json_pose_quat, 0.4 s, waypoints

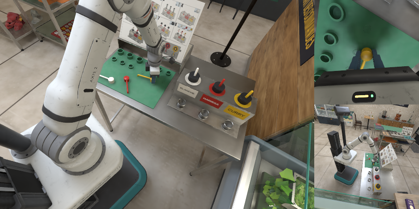R 546 130 25, 0 0 -100, -63 -78 0, 30. Base. Camera 124 -259 687, 41 32 -85, 72 -69 9
{"arm": {"position": [0.546, 0.130, 0.025], "rotation": [0.002, 0.943, -0.333, 0.003], "gripper": 0.030}, "base": [0.000, 0.000, 0.000]}

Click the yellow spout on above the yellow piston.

{"arm": {"position": [0.546, 0.127, 0.055], "rotation": [0.000, 0.942, -0.336, 0.003], "gripper": 0.000}}
